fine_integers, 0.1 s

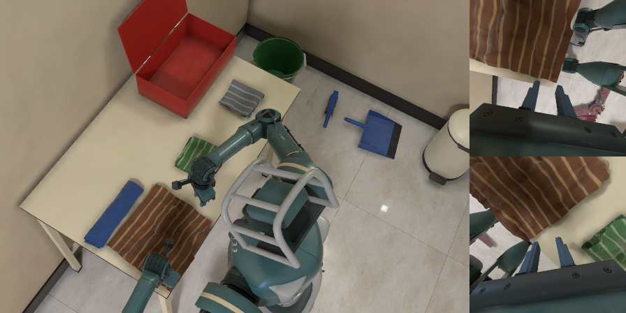R 342 -127 102, 0 6 -100, 86 -51 -4, 32. L 297 164 98, 1 -10 -99, -100 0 -1, 32. Base. Camera -18 490 1758, 18 -44 -88, -86 -50 7
34150,-12702,10210,-26851,-15172,-413,3210,29741,16419,9795,21707,-21789,1264,3169,0,0,0

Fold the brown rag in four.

33011,-11403,9942,-25540,-17220,-643,3335,29772,16406,9794,21706,-21789,1265,3169,0,1,0
